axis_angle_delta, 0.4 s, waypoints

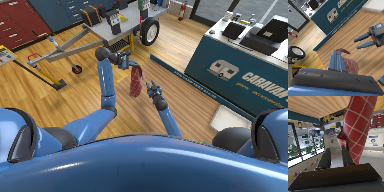R 535 -45 305, 93 30 -21, -32 95 -7, 34. L 593 60 443, 37 -67 -64, -87 0 -50, 2. Base. Head 0 62. Camera 95 0 921, 47 0 -88, 0 -100 0

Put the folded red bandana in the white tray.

right position: 0.5 4.6 -0.4; rotation: 0.46 -0.03 -0.89 12.6
left position: 0.0 0.0 0.0; gripper: 0.1
base: 0.0 0.0 0.0
